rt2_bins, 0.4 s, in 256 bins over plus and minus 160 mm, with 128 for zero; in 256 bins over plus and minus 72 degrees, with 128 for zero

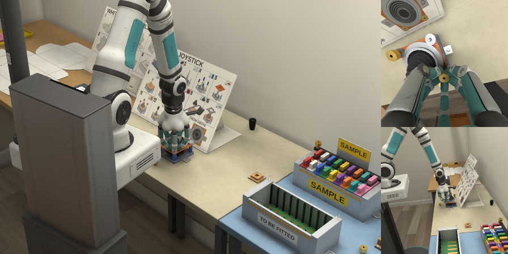R 435 59 875, 8 6 -100, -99 -7 -8, 16, tips 0 -17 147, 15 -5 147, 9 12 146, -9 12 146, -15 -5 147. Base. Camera -980 -1042 2034, 69 50 -52, 59 -81 0

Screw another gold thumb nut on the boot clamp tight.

0 128 128 131 127 127 140 251 128 120 132 139 123 135 134 137 134 124 138 134 117 125 134 128 128 128
